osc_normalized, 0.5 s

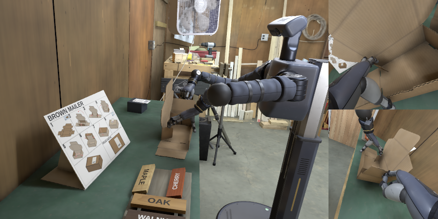R 530 -228 121, 1 22 -98, 40 89 20, 0, tips 33 78 94, 28 103 124, 5 40 64, -10 38 59, -22 37 55. L 512 72 63, 5 1 -100, -98 -17 -5, 96, tips 13 10 124, 21 -129 107, 0 -136 104, -12 -131 105, -30 -124 84. Base. Camera 417 1315 579, 16 -94 -31, -98 -19 6

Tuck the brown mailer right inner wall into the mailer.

[0.023, 0.043, 0.003, -0.052, -0.015, 0.100, 1.00, 0.000, 0.000, 0.000, 0.002, 0.021, -0.013, 0.000, 0.000, 0.000, 0.000, 0.000, 0.000, 0.000, 0.000, 0.000, 0.000, 0.000, 0.000, 0.000, 0.000, 0.000, -1.00, 0.000, 0.000, 0.000, 0.000, 0.000, 0.000, 0.000, 0.000, 0.000, 0.000, 0.000, 0.000, 0.000, 0.000, 0.000, 0.000, 0.000, 0.000]
